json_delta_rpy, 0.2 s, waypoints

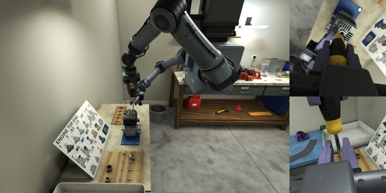R 434 24 307, 17 98 0, 98 -17 0, 20. L 437 40 392, -4 -8 -100, 95 32 -6, 30. Base. Camera 354 832 772, 1 -89 -46, -100 -1 0

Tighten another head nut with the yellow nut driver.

{"right": {"position": {"x": 0.3, "y": -0.3, "z": 0.1}}, "left": {"position": {"x": 0.4, "y": -6.7, "z": 0.0}, "rotation": {"roll": 1.3, "pitch": -2.6, "yaw": -25.5}, "grip": 0.23}, "base": {"forward": 0.2, "left": 0.0, "turn_left": 0.0}}
